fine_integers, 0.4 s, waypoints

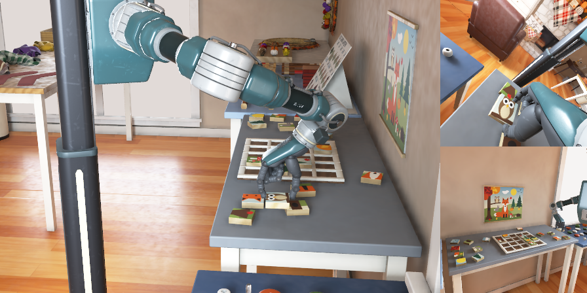R 338 -354 67, 1 1 -100, -93 36 0, 32, tips 15 14 124, 15 78 125, 6 43 67, -9 40 59, -21 40 53. Base. Camera -128 -1526 589, 26 92 -31, 96 -27 0
33779,-35441,6684,-17730,25811,79,3179,1513,1408,12448,1498,7842,12547,624,4333,6673,-943,4033,5892,-2088,3971,5336,0,0,0

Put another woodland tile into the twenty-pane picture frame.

39098,-26036,7428,-7688,30102,120,1687,1596,2465,12350,1643,6804,12444,625,4436,6312,-1046,4140,5679,-2109,4085,5136,-5,-11,-2
